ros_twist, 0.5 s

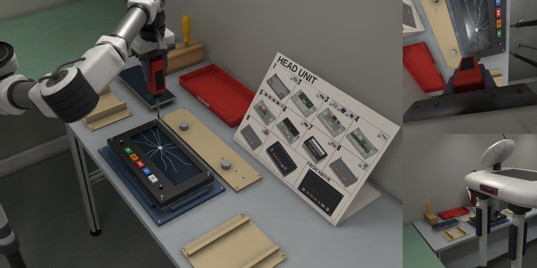R 630 -130 1094, 1 0 -100, -100 0 -1, 42. Base. Camera 99 -1079 1804, 45 61 -65, 81 -58 1

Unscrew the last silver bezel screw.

twist: {linear: {x: 0.002, y: 0.037, z: -0.015}, angular: {x: 0.00, y: 0.00, z: 0.00}}
gripper: {position: 0.032}
cmd_vel: {linear: {x: 0.000, y: 0.000}, angular: {z: 0.000}}
